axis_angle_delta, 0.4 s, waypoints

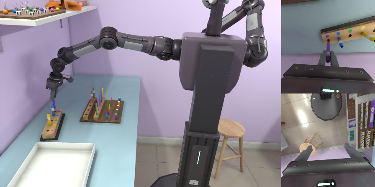R 375 -3 243, 0 0 -100, 0 100 0, 110. L 4 867 145, 1 25 -97, -100 3 -1, 13. Base. Camera -1087 207 730, 90 11 -42, 14 -99 5

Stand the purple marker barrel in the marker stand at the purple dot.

right position: 0.0 0.0 0.0; rotation: 0.59 -0.80 -0.03 0.1
left position: 0.0 0.0 -0.2; rotation: -0.01 0.02 1.00 8.6; gripper: 0.9
base: 0.0 0.0 0.0
